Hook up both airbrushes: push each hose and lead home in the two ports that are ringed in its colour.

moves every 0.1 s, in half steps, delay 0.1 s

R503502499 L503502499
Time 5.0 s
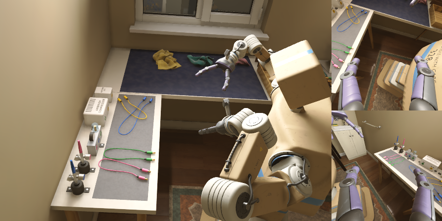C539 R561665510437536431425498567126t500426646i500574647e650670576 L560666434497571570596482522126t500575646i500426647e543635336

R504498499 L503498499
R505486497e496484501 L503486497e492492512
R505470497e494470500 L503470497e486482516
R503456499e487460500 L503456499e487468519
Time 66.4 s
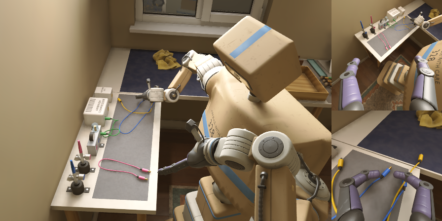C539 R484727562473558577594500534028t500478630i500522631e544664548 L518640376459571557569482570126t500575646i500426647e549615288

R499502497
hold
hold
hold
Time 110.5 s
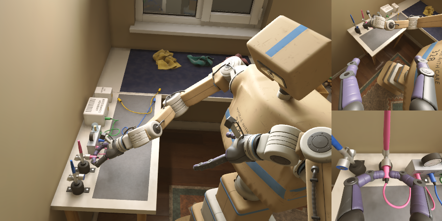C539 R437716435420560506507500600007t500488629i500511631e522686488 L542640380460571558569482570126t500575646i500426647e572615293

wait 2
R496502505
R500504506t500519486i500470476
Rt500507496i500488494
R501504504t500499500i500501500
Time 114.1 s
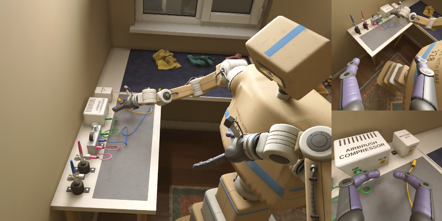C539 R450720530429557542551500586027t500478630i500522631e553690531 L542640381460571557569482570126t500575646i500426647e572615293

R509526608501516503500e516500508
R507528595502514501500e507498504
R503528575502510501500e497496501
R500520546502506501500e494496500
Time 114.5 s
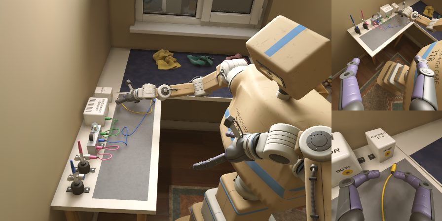C539 R451725551433556549559500580027t500478630i500522631e557690533 L542640381460571557569482570126t500575646i500426647e572615293

R498514525500504500500
hold
R502502501
hold
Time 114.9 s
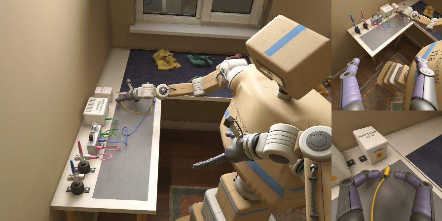C539 R451728557435556551561500579027t500478630i500522631e557690532 L542640381460571557569482570126t500575646i500426647e572615293

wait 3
R501500498
R501500496
R501500496
hold
hold
R494508504
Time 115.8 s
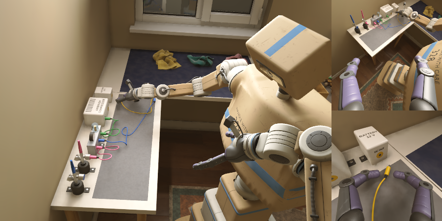C539 R450728556435556551561500579027t500478630i500522631e556690532 L542640381460571557569482570126t500575646i500426647e572615293

R489518509501500503500
R485530512
R486536510
R492530506
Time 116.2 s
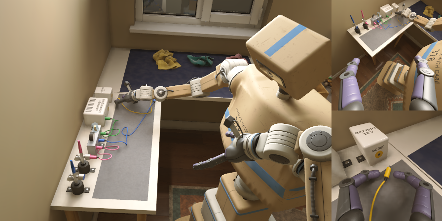C539 R448733558434555551561500579027t500478630i500522631e554691531 L542640381460571557569482570126t500575646i500426647e572615293

R499522502t500507500i500494500
R503512499
hold
R503506499t500503500i500494500
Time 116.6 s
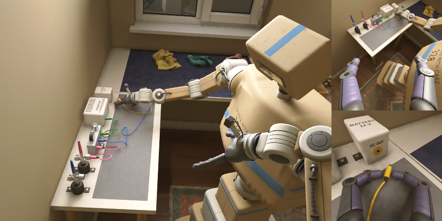C539 R447736559434555551561500579017t500483630i500517631e552691528 L542640381460571557569482570126t500575646i500426647e572615293

R503506499i500495500
Rt500502500i500495500
Rt500503500i500495500
Rt500499500i500499499
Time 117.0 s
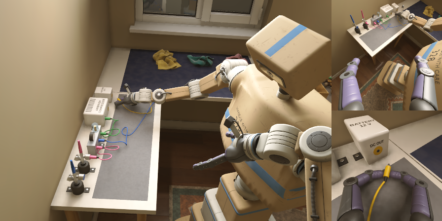C539 R447736559434555551561500579011t500485630i500513631e552691528 L542640381460571557569482570126t500575646i500426647e572615293

Rt500506496i500488493
Rt500513491i500478484
Rt500518487i500472478
hold
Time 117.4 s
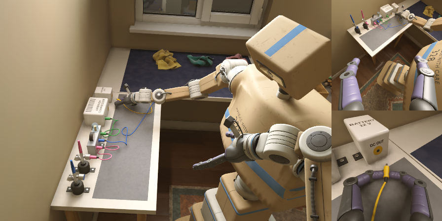C539 R447736559434555551561500579008t500487628i500511630e552691528 L542640381460571557569482570126t500575646i500426647e572615293

Rt500518488i500472478
hold
hold
R505498497500498500500
R506488496500496500500
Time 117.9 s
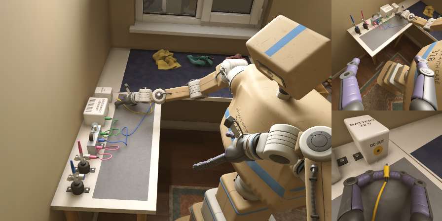C539 R447736559434555551561500579007t500487628i500511630e552691528 L542640381460571557569482570126t500575646i500426647e572615293

R510474489500490500500t500516489i500473479e521488526
R515460480499480502500t500513492i500477484
R521452461499470502500t500510495i500482488
R526448446500460500500t500510494i500481487e556496521
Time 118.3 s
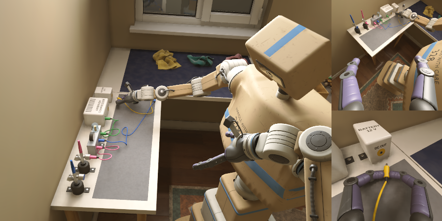C539 R449732556430555546555500584007t500487629i500511630e557690533 L542640381460571557569482570126t500575646i500426647e572615293

R533450431502450501500t500512493i500478485
R540452423502442501500t500514491i500476482
R545458416500440500500t500516489i500474479
R547470416498440499500t500518488i500472476
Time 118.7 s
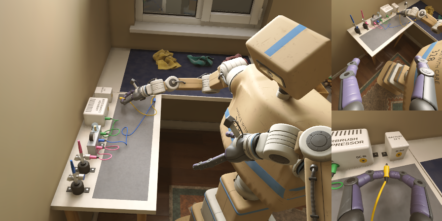C539 R455720542418554520523499597007t500487629i500511631e570688538 L542640381460571557569482570126t500575646i500426647e572615293

R553480414500438500500e534458537
R558488414500438500500t500519488i500470476e531456533
R557494416498440499500
R559496416498438499500
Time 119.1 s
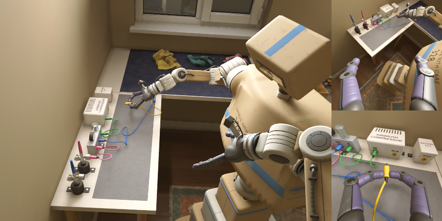C539 R465716524417554485481499598007t500488629i500511631e578680545 L542640381460571557569482570126t500575646i500426647e572615293

R556502420500438500500
R555510423500438500500i500470474
R554518427500438500500
R552524431498438499500
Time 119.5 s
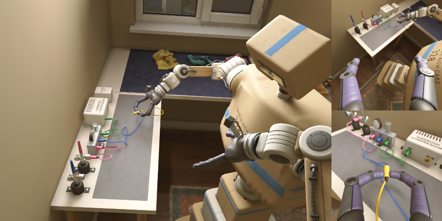C539 R477716506432555451441499581007t500488630i500511631e579675548 L542640381460571557569482570126t500575646i500426647e572615293

R550530432498440499500
R545532435500444500500
R536538442500450500500
R525544449500458500500
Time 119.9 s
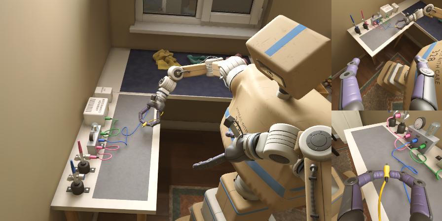C539 R488722491459555427413499549007t500488630i500511631e570670550 L542640381460571557569482570126t500575646i500426647e572615293

R516548459500470500500
R508548469500480500500
R503542478501490498500
R500532487503494499500
